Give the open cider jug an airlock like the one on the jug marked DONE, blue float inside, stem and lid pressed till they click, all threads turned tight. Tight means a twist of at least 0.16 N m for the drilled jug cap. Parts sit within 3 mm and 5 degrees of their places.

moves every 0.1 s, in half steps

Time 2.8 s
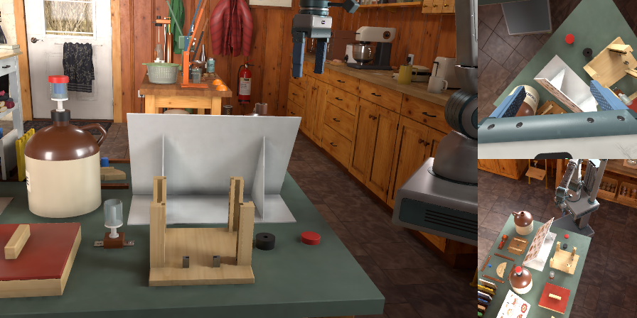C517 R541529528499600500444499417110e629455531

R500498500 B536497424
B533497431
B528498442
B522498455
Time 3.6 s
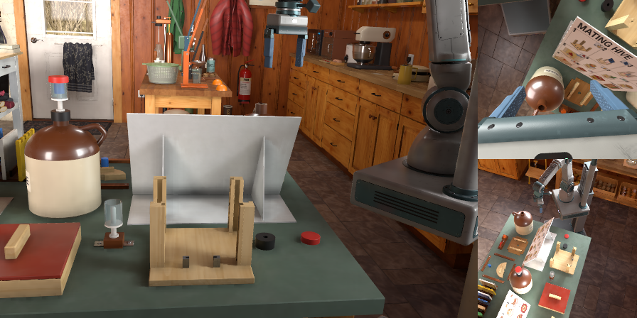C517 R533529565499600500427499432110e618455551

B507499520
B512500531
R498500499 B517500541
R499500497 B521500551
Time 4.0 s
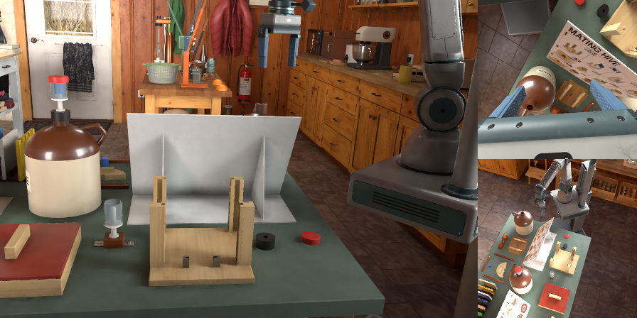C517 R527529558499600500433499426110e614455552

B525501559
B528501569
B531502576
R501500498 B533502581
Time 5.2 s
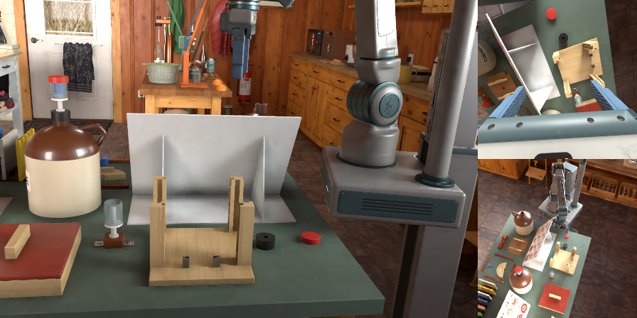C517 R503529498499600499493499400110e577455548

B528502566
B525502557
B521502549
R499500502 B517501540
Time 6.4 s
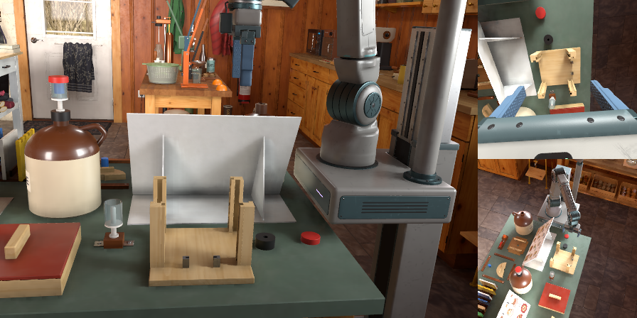C517 R504529478500600499513499401110e565455540

R531538518500500500460
R548564529500498500468
R557584534
R557604534500498500500
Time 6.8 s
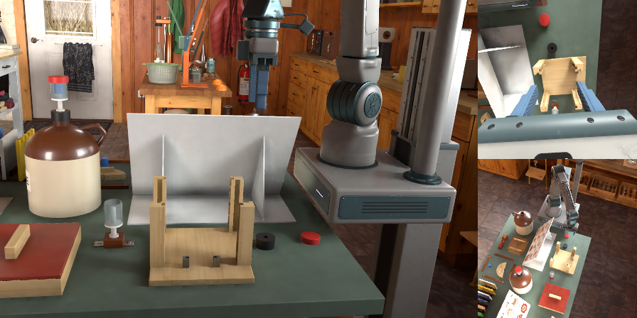C517 R514544484500600499514499401066e570454544

R552616531500498500500
R539624524
R529626517500498500500
R520630510500496500500
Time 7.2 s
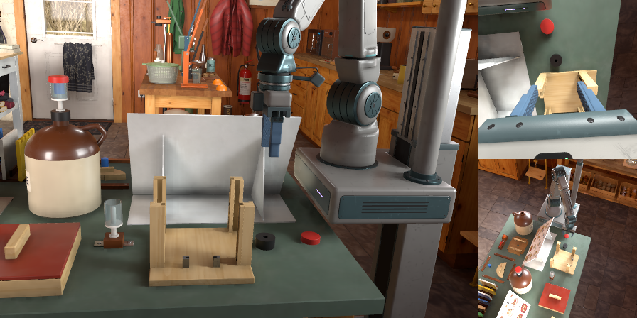C517 R522570489499600500516500401066e567454541

R511632505
R505628503500498500500
R501622503500498500500
R502606501
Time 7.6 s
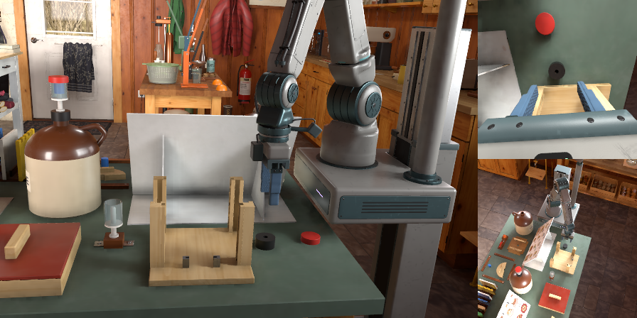C517 R522593489500600500517500401066e551461527

R500586500500498500500
R500562500
R499542502
R499522502
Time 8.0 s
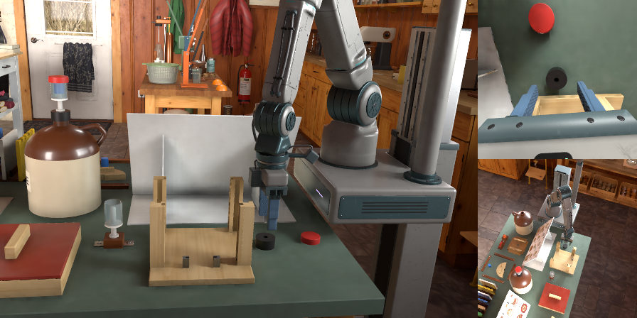C517 R522607489500600500518500402066e542468517

hold
hold
hold
R499516502
R500534504
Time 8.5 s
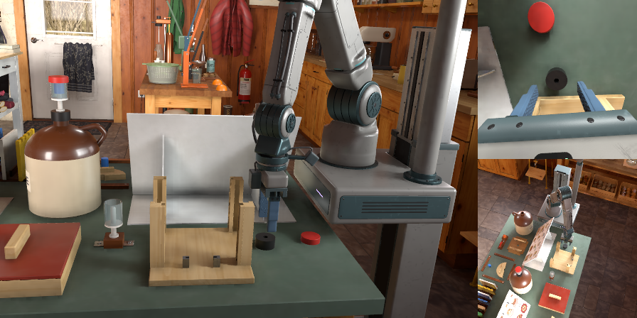C517 R522609489500600500518500402066e541469515

R498548504
R499550502499500502500
R500542500497500501500
R502530501
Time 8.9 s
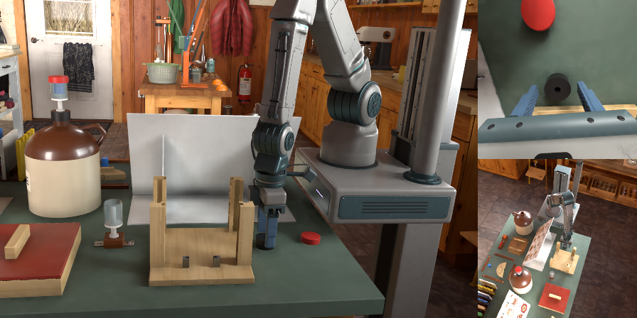C517 R522619490499600500518500402066e536476508

R499516502
R500506500
hold
hold
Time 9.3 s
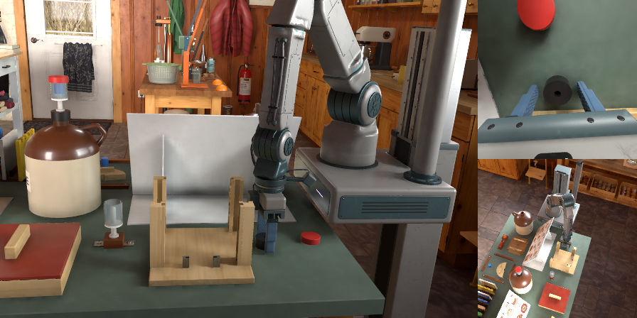C517 R522621490499600499518499402066e534477507

R500500500500500500460
R500500500500500500460
R500500500500500500460
R500500500500500500490
R500496500500500500490
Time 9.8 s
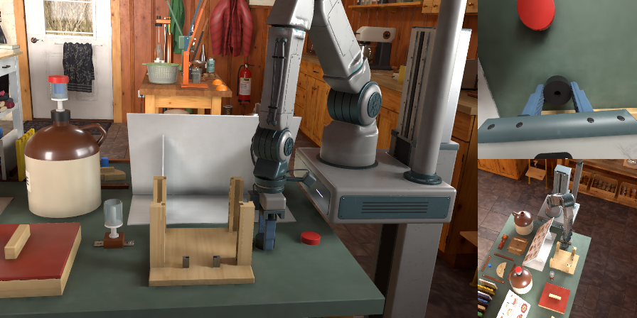C517 R522621490499600499518499402043e534477507

R500476500500500500490
R499450502
R499416502
R499394502
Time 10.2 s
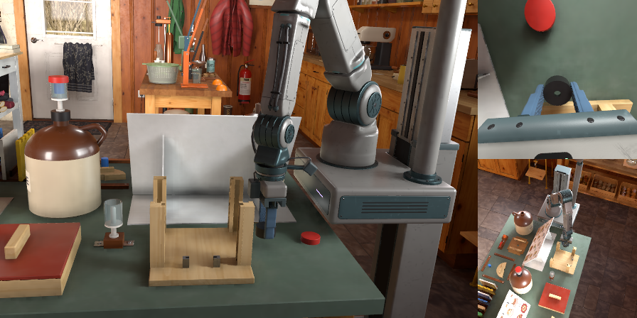C517 R522612490499600499518499402043e539470514

R500378500
R502372501
R500368500
R499368502503500499500
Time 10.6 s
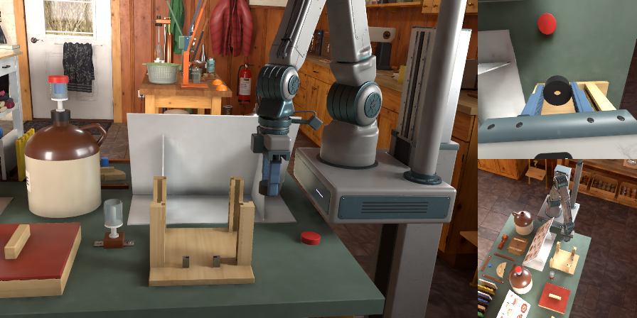C517 R522589490499600499518499402043e556458533

R498368508
R500370518
R501376538
R500388561
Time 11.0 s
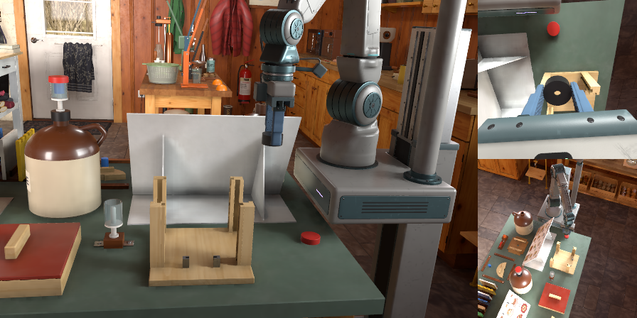C517 R522562493499600499518499402043e574453547

R500410588
R498432609502494501500
R499458625503478499500
R498478631503458499500e560512553
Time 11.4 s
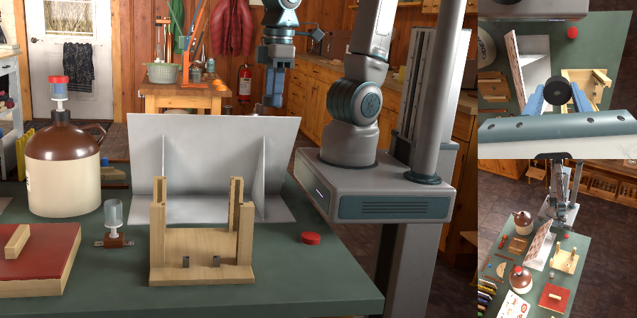C517 R523544515499600499525500403043e592454560

R499494634503436499500e549514554
R501498635503420499500
R501500635503414499500
R499500634503412499500
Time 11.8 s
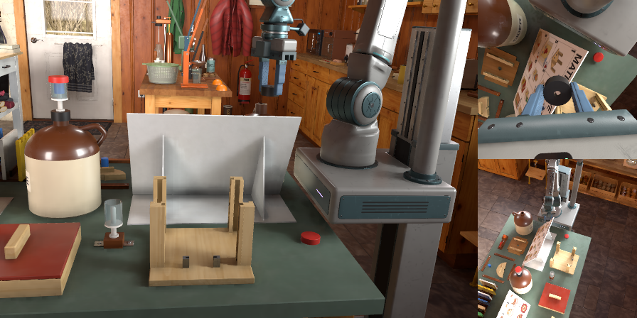C517 R523543542499600499569500428043e602457571

R499500634503412499500
R501500635503412499500e523522557
R500502637503412499500e517526563
R498504636503412499500e513528567
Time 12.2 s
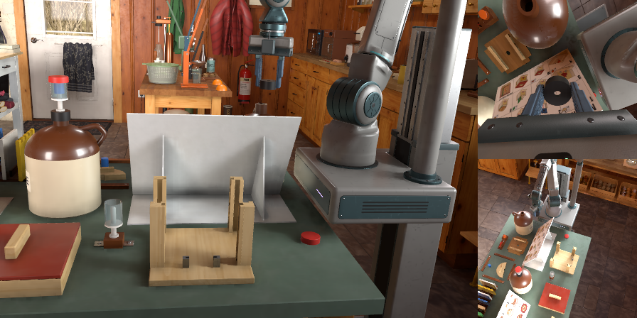C517 R523543569499600499598500481043e607462582

R498510631503412499500e511532571
R499516621504412500500e508538576
R497526602504412500500e506544581
R498534580503416499500
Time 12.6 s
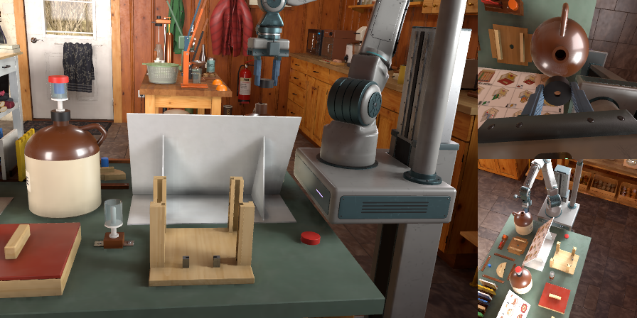C517 R523547594499600500591501542043e609470598

R498536548503434499500
R499534524502454501500
R499520506502476501500
R499508502
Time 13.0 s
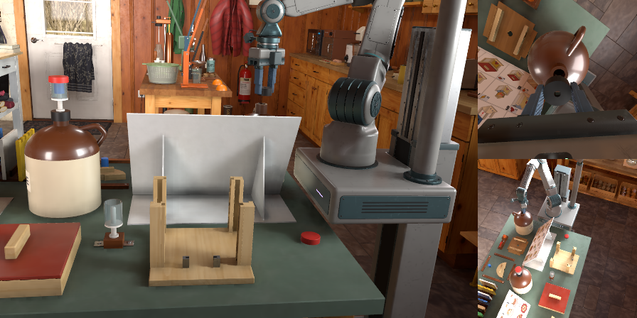C517 R523553600499600500571500571043e609476608

hold
R500500500
R499500502500496500500
R495506509500476500500
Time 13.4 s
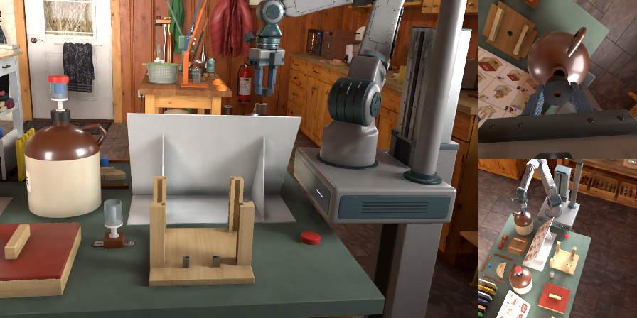C517 R523553600499600501570500572043e609476608

R493512514501454498500
R493518514501442498500
R495520511500444500500
R497520505500464500500
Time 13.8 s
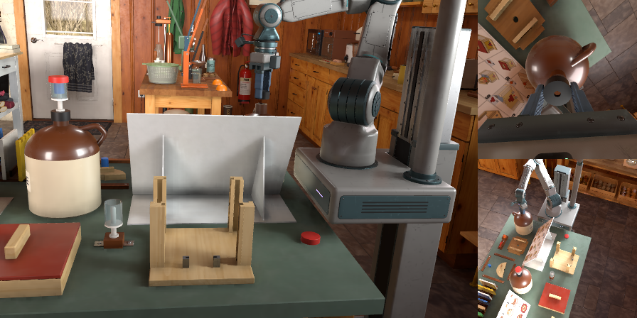C517 R521557603499600501540500592043e607483616

R499520502500486500500
R501520498
R501520498
R500516500
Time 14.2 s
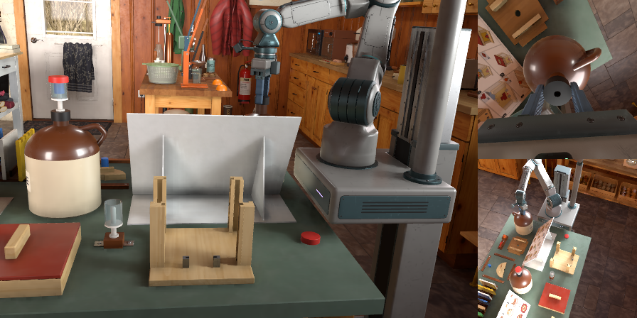C517 R522561603499600501534500594043e607484618

R499514502
R500508500
hold
hold
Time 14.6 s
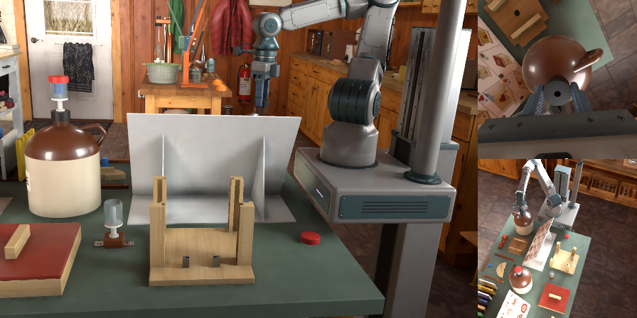C517 R521563603499600500534500594043e606485619

R500502500502520501500
R500502500502556501500
R500502500502586501500
R501502498501598503500
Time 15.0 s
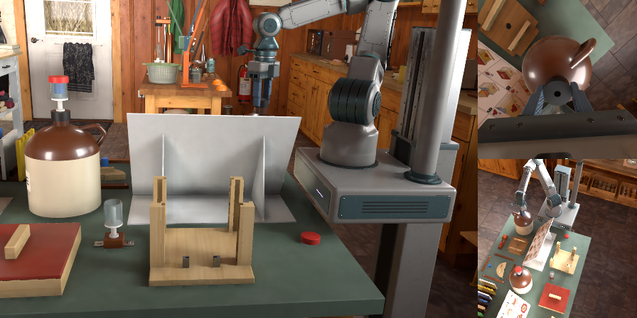C517 R521563603500600500556500583043e605478612

R501502498501598503500
R501502498501598503500
R501502498501598503500
R499502497501598503500
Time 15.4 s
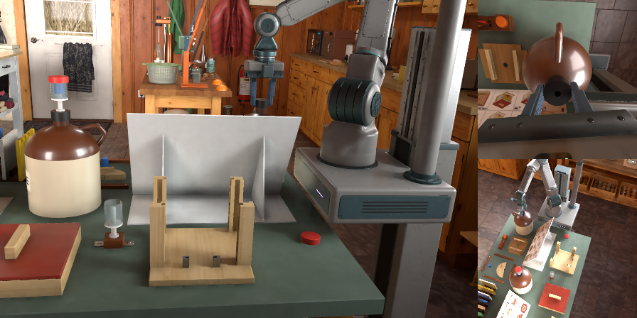C517 R522563603500600501596500527043e601467598

R499504497501598503500
R499502497501600503500
R499502497501600503500
R499502497503598504500
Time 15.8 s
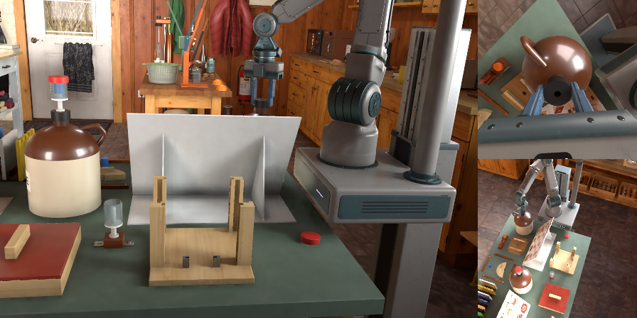C517 R522563603501600500587500450043e594459583

R499502497503598504500
R499502497503598504500
R499504497503598504500
R499504497503598504500
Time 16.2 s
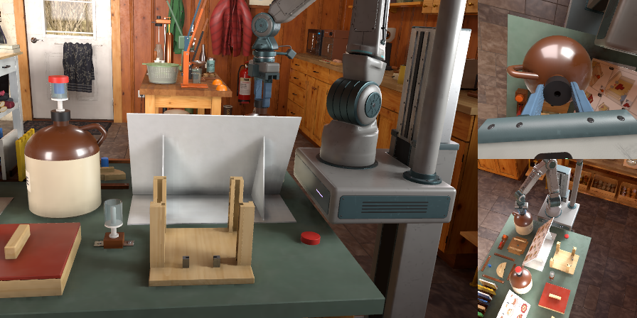C517 R522563603501600500543499410043e586454570

R498504499503598504500
R498502499504598502500
R498502499504598502500
R498504499504598502500
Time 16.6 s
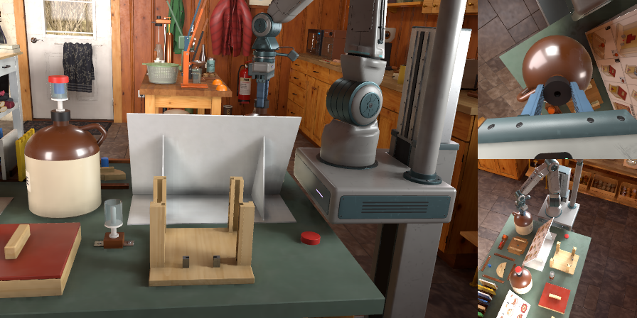C517 R522563603499600499467499406043e581453564

R498504499504598500500
R500502500504598500500
R500502500504598500500
R500502500503598499500
